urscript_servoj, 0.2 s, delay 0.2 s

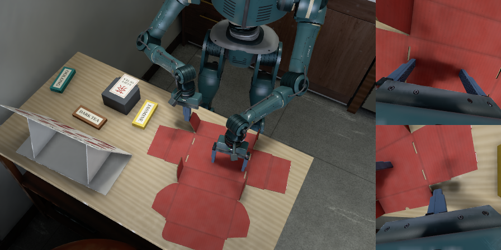R joints 25 31 -41 113 36 -96 56, 423 -146 71, 22 10 -97, -14 -98 -13, 0. L joints 44 3 -46 62 26 -84 34, 556 51 16, 19 -1 -98, -7 -100 0, 108. Torso joints 459. Base. Camera 1303 64 1314, -56 -13 -82, -25 97 1
servoj([0.4361, 0.5374, -0.7152, 1.9652, 0.6220, -1.6703, 0.9847]) # right
rq_move(255) # right
servoj([0.7616, 0.0495, -0.8045, 1.0826, 0.4452, -1.4733, 0.5967]) # left
rq_move(5) # left
set_torso([0.459])
set_base([0.000, 0.000, 0.0000])

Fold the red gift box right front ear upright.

servoj([0.4717, 0.3860, -0.8006, 1.8751, 0.5323, -1.6557, 1.0319]) # right
servoj([0.7545, 0.0491, -0.8013, 1.0653, 0.4537, -1.4505, 0.5868]) # left
set_base([0.000, 0.000, -0.0002])
